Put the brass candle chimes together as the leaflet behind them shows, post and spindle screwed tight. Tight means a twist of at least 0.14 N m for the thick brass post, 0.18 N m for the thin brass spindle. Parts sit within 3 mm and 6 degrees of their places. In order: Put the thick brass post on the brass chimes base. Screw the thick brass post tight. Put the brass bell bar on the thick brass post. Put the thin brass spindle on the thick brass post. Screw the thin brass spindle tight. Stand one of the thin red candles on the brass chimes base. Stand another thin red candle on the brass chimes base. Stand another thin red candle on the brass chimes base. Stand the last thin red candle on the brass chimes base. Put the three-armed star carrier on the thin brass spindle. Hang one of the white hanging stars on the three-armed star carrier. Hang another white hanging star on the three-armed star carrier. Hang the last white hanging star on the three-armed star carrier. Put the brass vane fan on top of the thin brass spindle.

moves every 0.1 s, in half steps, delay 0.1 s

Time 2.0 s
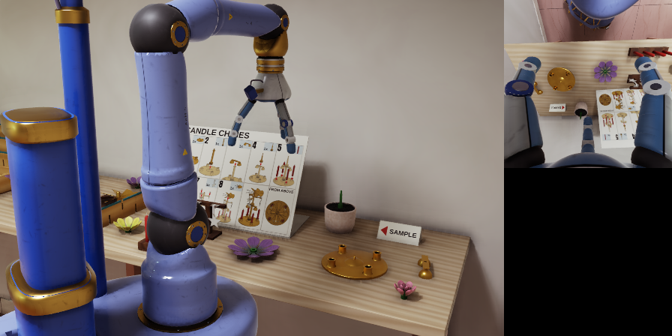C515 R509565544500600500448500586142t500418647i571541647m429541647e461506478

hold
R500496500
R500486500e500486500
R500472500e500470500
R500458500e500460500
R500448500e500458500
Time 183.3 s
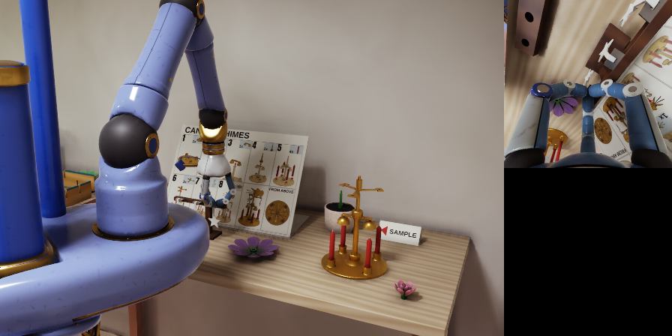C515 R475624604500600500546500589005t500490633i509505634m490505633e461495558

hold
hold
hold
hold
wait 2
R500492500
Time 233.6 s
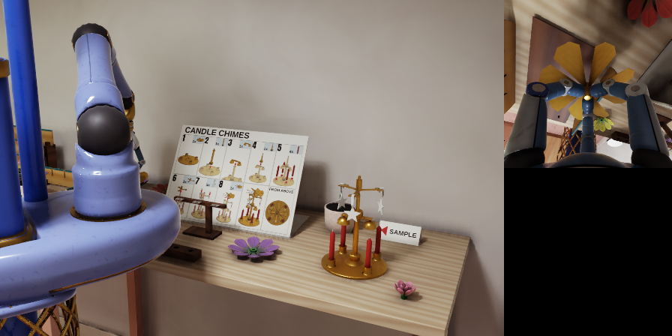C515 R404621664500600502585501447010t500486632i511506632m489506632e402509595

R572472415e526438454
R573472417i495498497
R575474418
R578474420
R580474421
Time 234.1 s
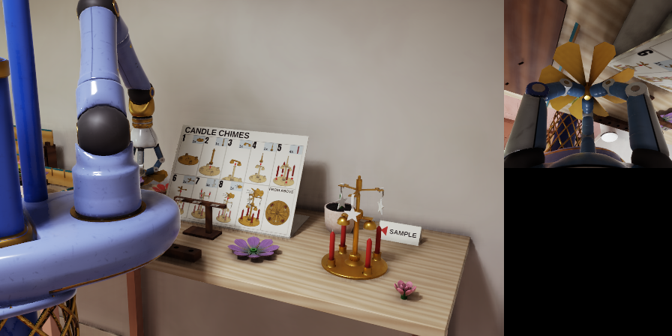C515 R424613642500600501585501447009t500486632i511506632m489506633e411493583

R581474423
R582474427
R584474426498498501500
R587474428
R588474431
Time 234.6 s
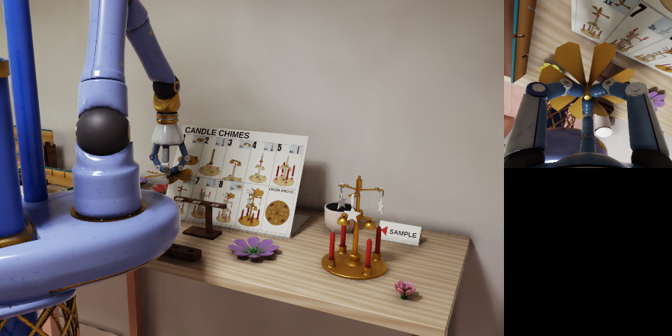C515 R446606622499600501586501448009t500486632i511506632m489506633e422484570

R586474434
R589472435
R591472436
R592474438
R593474440
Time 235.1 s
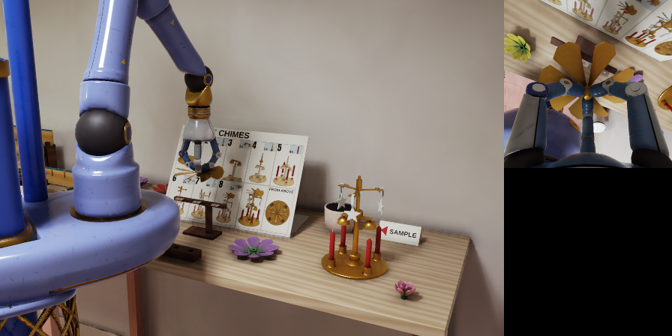C515 R470599604499600501586501448009t500486632i511506632m489506633e431480560

R594474444
R594474446499498498500
R597474447
R597474449
R598474451
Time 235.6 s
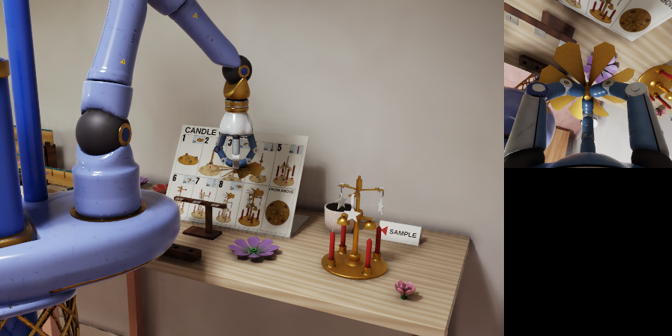C515 R496592589500600501586501449009t500486632i511506632m489506633e440480557

R599474453
R600474457
R600474459
R601476461
R603476460499498498500
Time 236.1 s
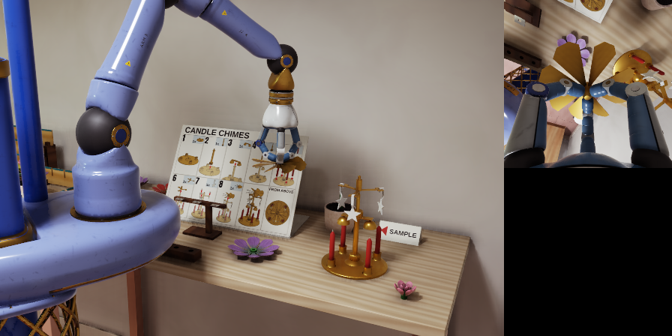C515 R523585577500600501586501449009t500486632i511506632m489506633e454486560

R603474462
R604476464
R605480466
R603488467
R592504472
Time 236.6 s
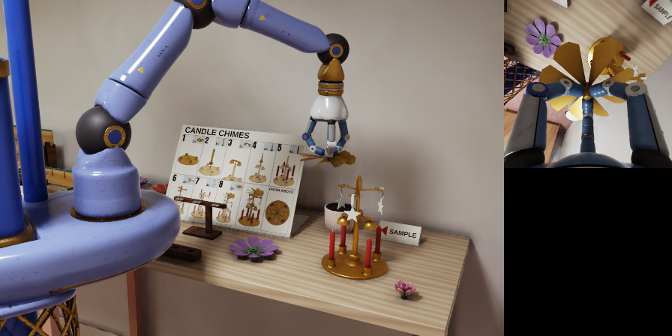C515 R551579566499600500587501450009t500486632i511506632m489506633e474499559

R577522477
R548528485
R520526496
R502516501
R501508502
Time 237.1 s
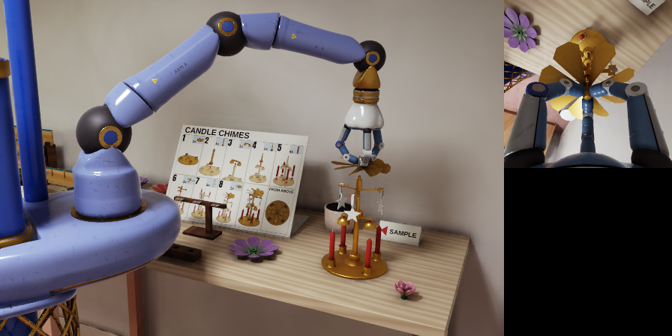C515 R565584562500600500587500450009t500486632i511506632m489506633e484509557

R500502500
Rm504496497
hold
hold
hold
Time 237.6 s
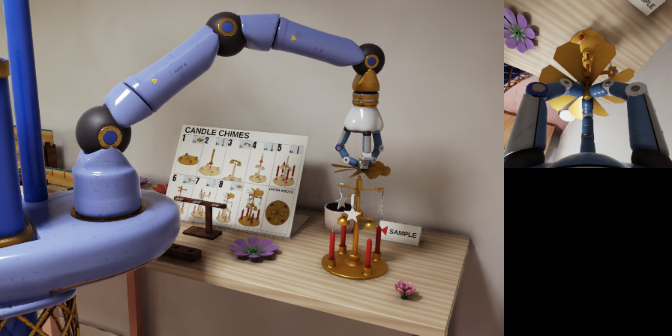C515 R565585562500600500587500450009t500486632i511506632m489506633e484509557

R500502500
R498506501499502498500
R498508501
R498508501498502499500e497502511
R500508500e499504511
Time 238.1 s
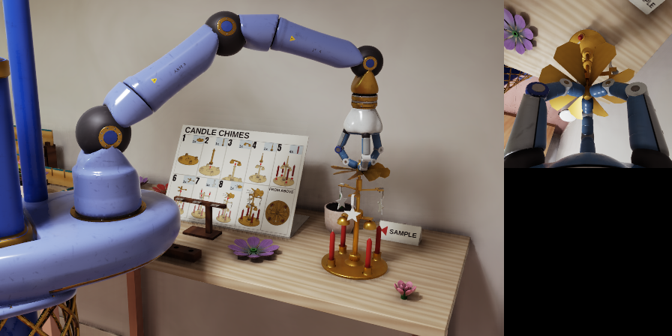C515 R565587562501600499586499449009t500486632i511506632m489505633e484508559

R501508502500502500500e502504506
R500508500
R500506500
R500506500
R500506500
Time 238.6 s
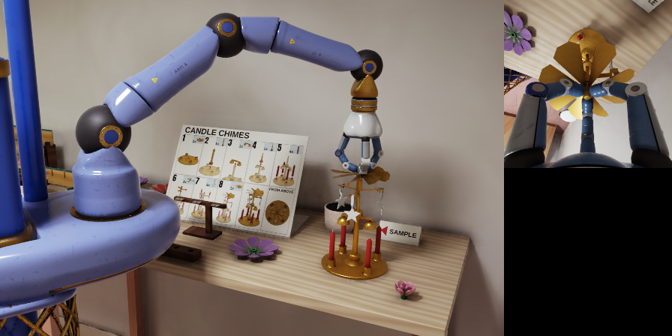C515 R565589562501600499585499448010t500486632i511506632m489505633e484509560

R500506500
R498504501
hold
R500500500
hold
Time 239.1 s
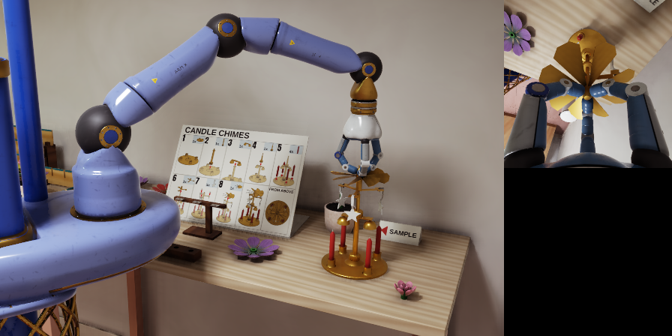C515 R565590562501600499586499448010t500486632i511506632m489505633e484509560

hold
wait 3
R500500500500502500500
R500500500500506500500
R500500500500508500500
R500500500500510500500
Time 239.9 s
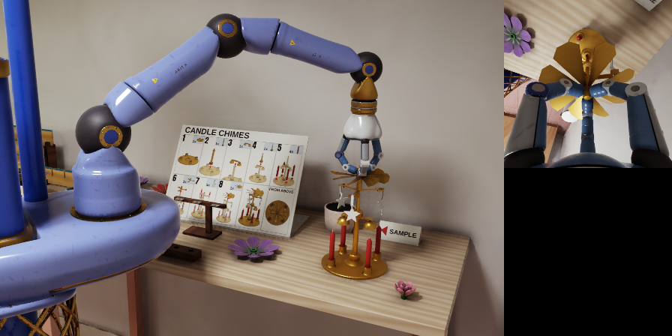C515 R565590562501600499584499445010t500486632i511506632m489505633e484510560

R500500500500510500500
R500500500500508500500
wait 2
Ri497499498m503497498
Rt500501499i499500499m501499499
Rt500499500i501500500m499500500
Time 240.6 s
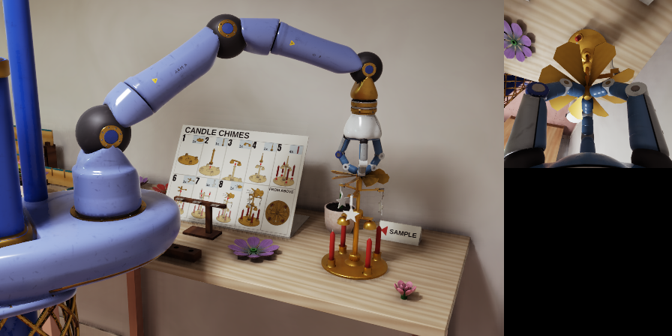C515 R565590562501600499581499441010t500486632i511506632m489505633e484510560

Rt500498500i501501500m499501500
Rt500498500i502501500m498501500
Rt500497500i502502500m498501500
Rt500494500i505503500m494504500
Rt500494500i507504500m493504500
hold
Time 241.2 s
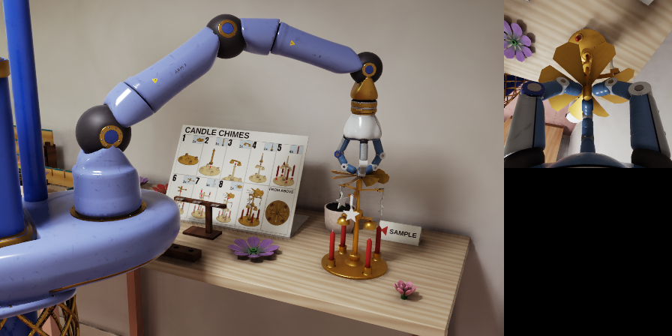C515 R565590562501600499581499441022t500479632i516509632m483509633e484510560

Rm497502500
hold
hold
R500496500
R498482501
R494466502
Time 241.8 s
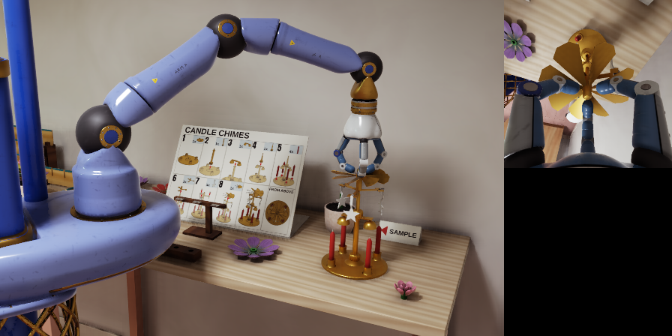C515 R565588562501600499580499441029t500477632i520511632m480511633e484509560

R473454515
R451454530
R430464544
R419478550501500502500
R413484552
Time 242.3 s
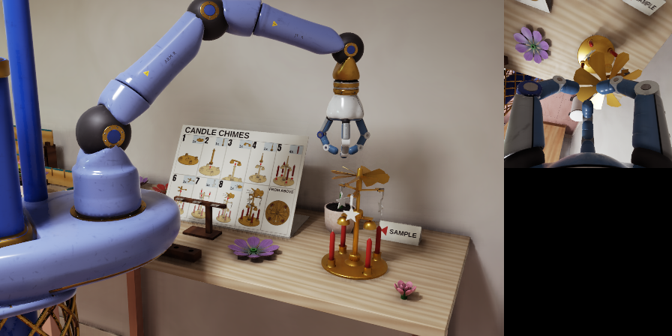C515 R551578571502600500580498441029t500477632i520511632m480511633e470497563

R415486551
R421486549501500502500
R428488545
R445492533
R465494521
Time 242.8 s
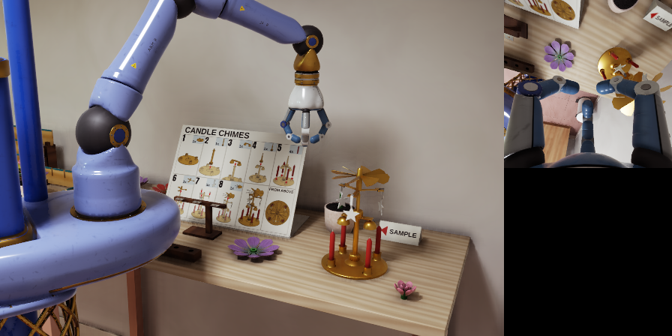C515 R531575583501600500580499441029t500477632i520511632m480511633e455488563

R483496512
hold
R500500500501500502500
hold
hold
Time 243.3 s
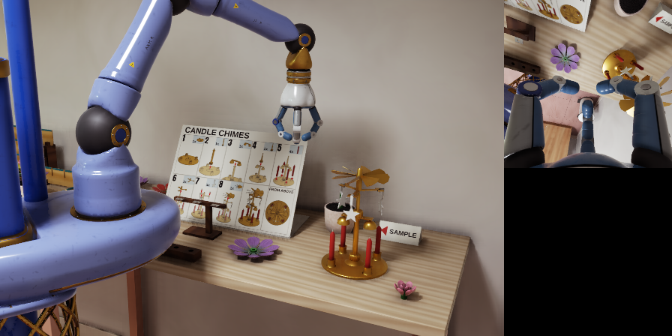C515 R529575585500600500580500441029t500477632i520511632m480511633e453487563

hold
hold
hold
hold
hold
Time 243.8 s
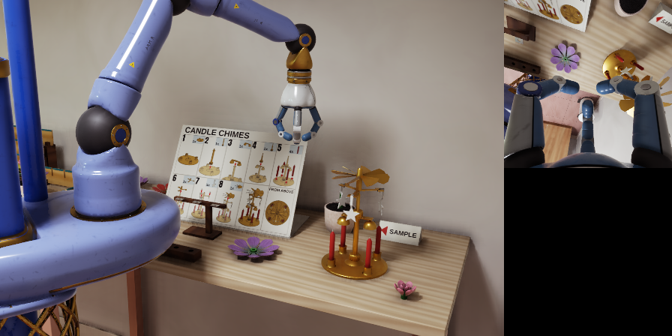C515 R528575585500600500580500441029t500477632i520511632m480511633e454487563

hold
hold
hold
hold
hold
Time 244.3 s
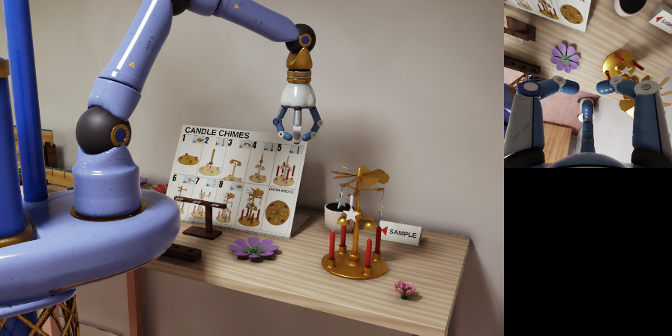C515 R529575585500600500580500441029t500477632i520511632m480511633e454487563

done
